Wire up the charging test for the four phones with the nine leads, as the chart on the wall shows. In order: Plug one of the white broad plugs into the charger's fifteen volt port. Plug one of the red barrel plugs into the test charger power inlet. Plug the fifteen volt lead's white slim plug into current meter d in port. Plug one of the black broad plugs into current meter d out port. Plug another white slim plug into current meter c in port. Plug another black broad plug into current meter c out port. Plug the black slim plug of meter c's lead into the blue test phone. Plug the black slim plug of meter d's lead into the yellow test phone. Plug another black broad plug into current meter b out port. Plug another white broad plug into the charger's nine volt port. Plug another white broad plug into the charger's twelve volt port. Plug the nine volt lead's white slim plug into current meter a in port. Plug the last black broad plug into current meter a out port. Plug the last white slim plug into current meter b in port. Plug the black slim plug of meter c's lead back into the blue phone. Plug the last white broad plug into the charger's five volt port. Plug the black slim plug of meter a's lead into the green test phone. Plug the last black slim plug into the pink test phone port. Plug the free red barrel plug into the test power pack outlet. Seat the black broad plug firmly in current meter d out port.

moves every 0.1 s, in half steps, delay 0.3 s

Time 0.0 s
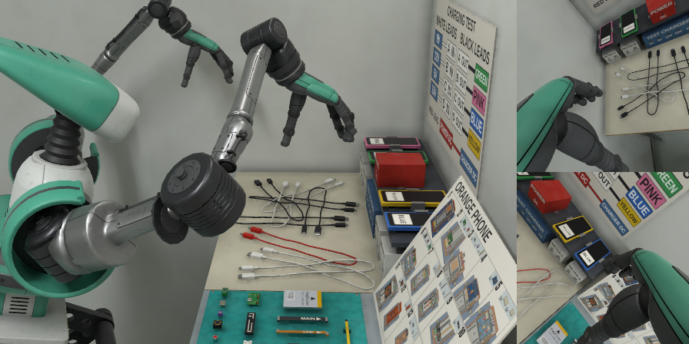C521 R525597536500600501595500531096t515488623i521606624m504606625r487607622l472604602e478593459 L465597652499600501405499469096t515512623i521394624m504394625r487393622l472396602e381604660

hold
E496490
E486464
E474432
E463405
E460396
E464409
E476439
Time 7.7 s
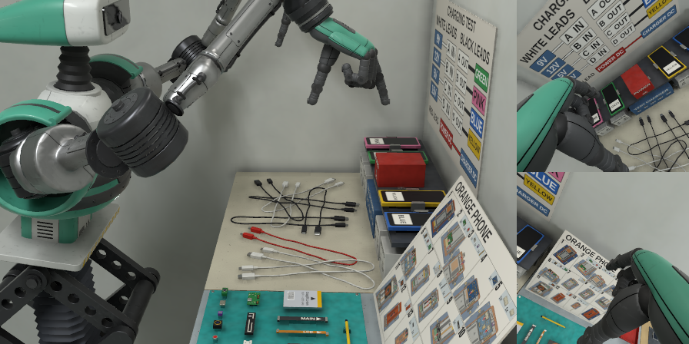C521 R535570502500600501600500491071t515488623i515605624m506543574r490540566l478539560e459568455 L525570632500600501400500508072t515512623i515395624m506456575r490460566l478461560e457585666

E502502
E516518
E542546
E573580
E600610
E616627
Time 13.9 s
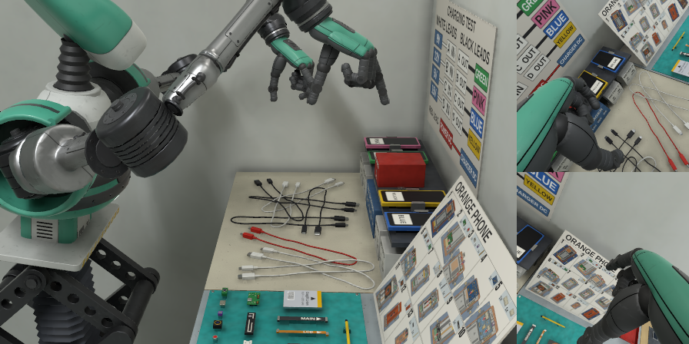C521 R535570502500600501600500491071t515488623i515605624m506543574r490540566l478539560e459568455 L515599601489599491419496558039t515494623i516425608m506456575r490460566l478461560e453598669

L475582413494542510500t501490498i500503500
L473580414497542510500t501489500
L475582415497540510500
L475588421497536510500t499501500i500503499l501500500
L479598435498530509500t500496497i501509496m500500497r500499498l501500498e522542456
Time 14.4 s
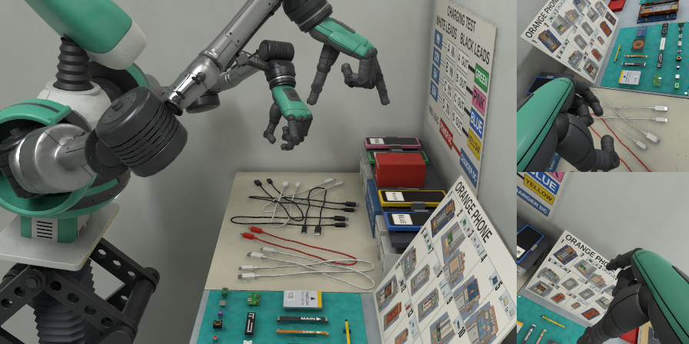C521 R535570502500600501600500491071t515488623i515605624m506543574r490540566l478539560e459568455 L507621577475597493448494585016t517478606i518436608m506456574r490460566l478461560e461609662

L485606450499524507500t500499500i500501500m501500500r500499500l501500500e511540465
L488612458499520504500t501497500i500498501m500500501
L489614464500516503500t500499501m500500502r500500501l500500501
L489612467500514503500t500499500
L489606470500514503500
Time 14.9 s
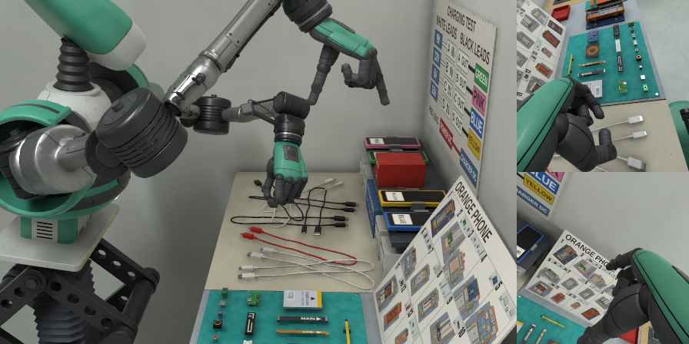C521 R535570502500600501600500491071t515488623i515605624m506543574r490540566l478539560e459568455 L501646559465594500478492597005t517470605i519442606m506457573r490460565l479461559e468621648

L491586474500512503500
L493560481500508500500
L498530490498504499500
hold
L499500502500500500500
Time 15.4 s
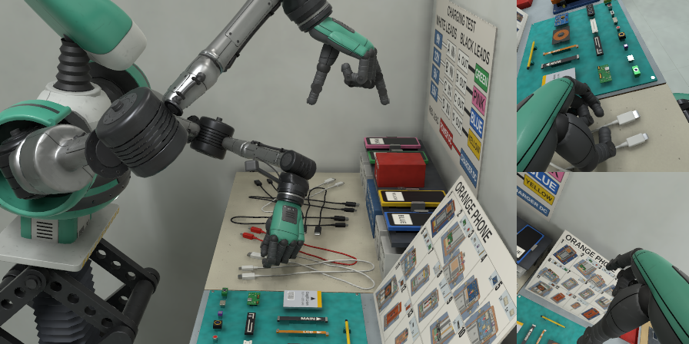C521 R535570502500600501600500491071t515488623i515605624m506543574r490540566l478539560e459568455 L499674550462592506493491599006t517469606i518438608m506457574r490460566l479461560e468632639

hold
hold
hold
L500498500
hold
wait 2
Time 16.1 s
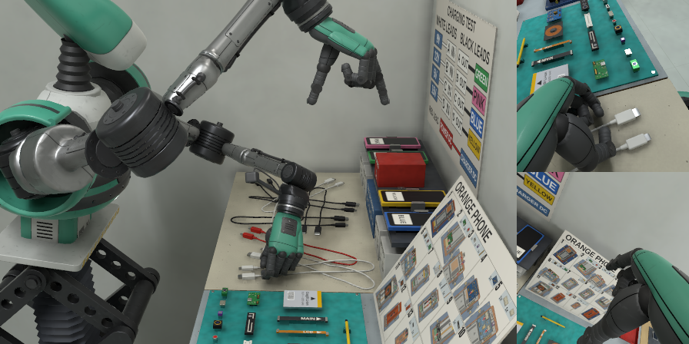C521 R535570502500600501600500491071t515488623i515605624m506543574r490540566l478539560e459568455 L498678549462592506495491599006t517469606i518438608m506457574r490460566l479461560e468633637

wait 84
L491510495500492500500
L482522493500486500500
L485520495500490500500
L494510498
hold
hold
hold
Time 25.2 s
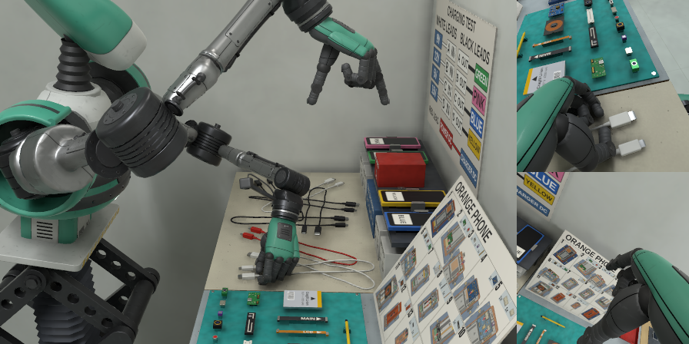C521 R535570502500600501600500491071t515488623i515605624m506543574r490540566l478539560e459568455 L496681548462592504488491599006t517469606i518438608m506457574r490460566l479461560e466635638

L499502502i499498501
hold
Lt500496500i500503501
Lt500495500i500504501
hold
Lt500497500i500505500
Li501505500
hold
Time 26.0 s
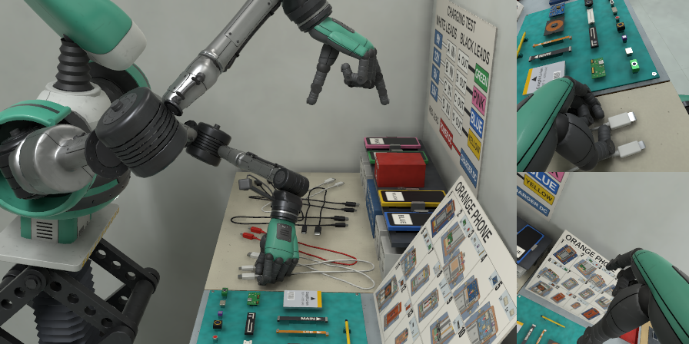C521 R535570502500600501600500491071t515488623i515605624m506543574r490540566l478539560e459568455 L496681548462592503488492599001t517465606i518441608m506457574r490460566l479461560e466635638

Lt500498500i500504500
Lt500498500i500503500
Lt500501499i500501500
Lt501497497i501504498m500500499r500500499l500500499
Lt501496498m500500498r500500498l500500498
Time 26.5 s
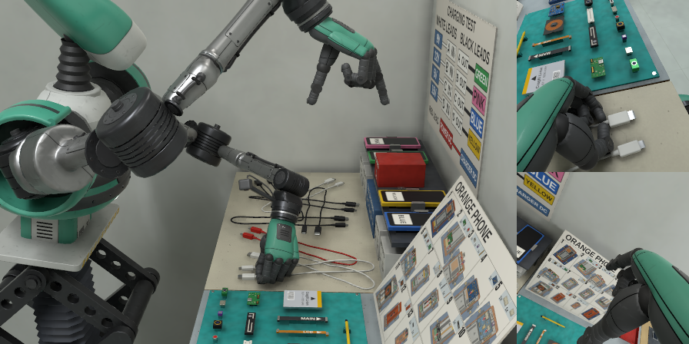C521 R535570502500600501600500491071t515488623i515605624m506543574r490540566l478539560e459568455 L496681548462592503488491599000t517463607i519447607m506457574r490460566l479461560e466635638

Lm500500497
Li500504498r500500498
Lt500495498i500505498m500500498l501499499
Li501506497m500500498r500499498l501499498
Lt500494497
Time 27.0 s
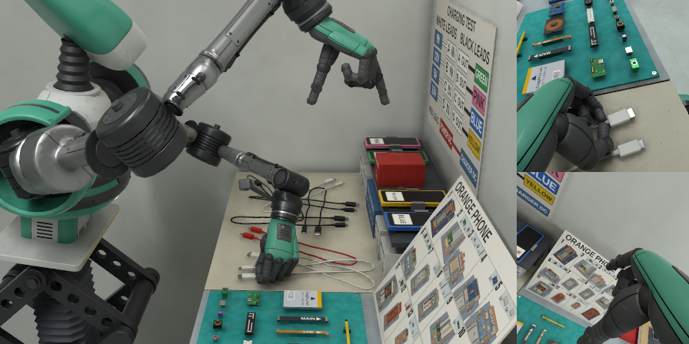C521 R535570502500600501600500491071t515488623i515605624m506543574r490540566l478539560e459568455 L496682548462592504488491599000t518463606i519447607m506457572r490460564l478461558e466635638

Lt501493496i502507496
hold
Lt501492495i501508495m500500499r500500499l500500499
Lt501491495m500500498r500500498
Lt501490495i499509494m500500497r500500497l500500498
